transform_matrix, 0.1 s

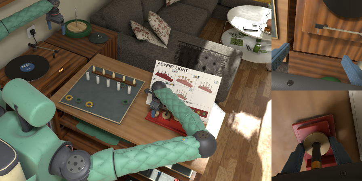R 747 -301 49, 0 0 -100, 100 4 0, 54. L 859 545 290, 0 0 -100, 0 100 0, 110. Camera -398 -708 1361, 66 32 -69, 49 -87 6
right matrix: -0.035 0.999 0.001 0.747 0.999 0.035 -0.002 -0.301 -0.002 0.001 -1.000 0.049; gripper: 0.054
left matrix: -1.000 0.000 -0.002 0.859 0.000 1.000 -0.001 0.545 0.002 -0.001 -1.000 0.290; gripper: 0.110

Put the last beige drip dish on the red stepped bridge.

right matrix: -0.035 0.999 0.001 0.747 0.999 0.035 -0.002 -0.301 -0.003 0.001 -1.000 0.049; gripper: 0.062
left matrix: -1.000 0.000 -0.003 0.860 0.000 1.000 0.001 0.545 0.003 0.001 -1.000 0.290
